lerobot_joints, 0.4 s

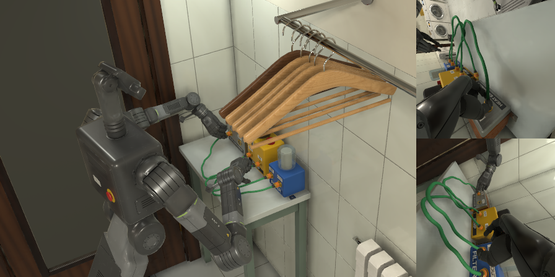R joints 21 26 -48 112 8 -46 -6, 462 -22 910, 60 0 -80, 44 84 33, 19, tips 15 23 124, 15 71 125, 6 44 74, -10 40 66, -21 39 60. L joints 50 35 -38 44 92 -66 -152, 623 333 868, 75 -9 -66, 39 87 32, 0, tips 21 -44 122, 17 -65 127, 7 -45 62, -10 -43 56, -22 -42 51. Torso joints 372. Base. Camera -486 -1259 2163, 45 70 -56, 80 -59 -10
{"right_j1.pos": 21.3, "right_j2.pos": 26.2, "right_j3.pos": -48.5, "right_j4.pos": 112.5, "right_j5.pos": 8.1, "right_j6.pos": -45.8, "right_j7.pos": -5.6, "right_grip.pos": 20, "right_thumb_x.pos": 15.2, "right_thumb_y.pos": 22.9, "right_thumb_z.pos": 124.2, "right_index_x.pos": 15.0, "right_index_y.pos": 71.0, "right_index_z.pos": 125.4, "right_middle_x.pos": 6.4, "right_middle_y.pos": 43.7, "right_middle_z.pos": 74.1, "right_ring_x.pos": -9.6, "right_ring_y.pos": 40.3, "right_ring_z.pos": 65.7, "right_little_x.pos": -21.0, "right_little_y.pos": 38.8, "right_little_z.pos": 59.9, "left_j1.pos": 49.9, "left_j2.pos": 34.8, "left_j3.pos": -37.6, "left_j4.pos": 44.5, "left_j5.pos": 91.7, "left_j6.pos": -66.0, "left_j7.pos": -151.6, "left_grip.pos": 0, "left_thumb_x.pos": 20.6, "left_thumb_y.pos": -43.9, "left_thumb_z.pos": 122.0, "left_index_x.pos": 17.3, "left_index_y.pos": -64.7, "left_index_z.pos": 127.0, "left_middle_x.pos": 6.8, "left_middle_y.pos": -44.9, "left_middle_z.pos": 62.4, "left_ring_x.pos": -10.1, "left_ring_y.pos": -43.0, "left_ring_z.pos": 56.1, "left_little_x.pos": -22.0, "left_little_y.pos": -41.8, "left_little_z.pos": 51.2, "t1.pos": 371.8, "forward.pos": 0.0, "left.pos": 0.0, "turn_left.pos": 0.0}

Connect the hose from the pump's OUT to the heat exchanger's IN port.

{"right_j1.pos": 21.2, "right_j2.pos": 26.2, "right_j3.pos": -48.4, "right_j4.pos": 112.6, "right_j5.pos": 8.1, "right_j6.pos": -45.8, "right_j7.pos": -5.6, "right_grip.pos": 20, "right_thumb_x.pos": 15.2, "right_thumb_y.pos": 23.0, "right_thumb_z.pos": 124.2, "right_index_x.pos": 15.0, "right_index_y.pos": 71.4, "right_index_z.pos": 125.1, "right_middle_x.pos": 6.4, "right_middle_y.pos": 44.0, "right_middle_z.pos": 73.7, "right_ring_x.pos": -9.7, "right_ring_y.pos": 40.1, "right_ring_z.pos": 65.3, "right_little_x.pos": -20.7, "right_little_y.pos": 38.7, "right_little_z.pos": 59.9, "left_j1.pos": 46.4, "left_j2.pos": 37.1, "left_j3.pos": -36.5, "left_j4.pos": 50.4, "left_j5.pos": 92.0, "left_j6.pos": -63.7, "left_j7.pos": -149.6, "left_grip.pos": 0, "left_thumb_x.pos": 17.0, "left_thumb_y.pos": -54.2, "left_thumb_z.pos": 118.3, "left_index_x.pos": 19.3, "left_index_y.pos": -40.0, "left_index_z.pos": 118.6, "left_middle_x.pos": 6.8, "left_middle_y.pos": -44.9, "left_middle_z.pos": 62.3, "left_ring_x.pos": -9.8, "left_ring_y.pos": -43.3, "left_ring_z.pos": 55.6, "left_little_x.pos": -21.3, "left_little_y.pos": -41.0, "left_little_z.pos": 50.8, "t1.pos": 371.9, "forward.pos": 0.7, "left.pos": 0.0, "turn_left.pos": -0.1}
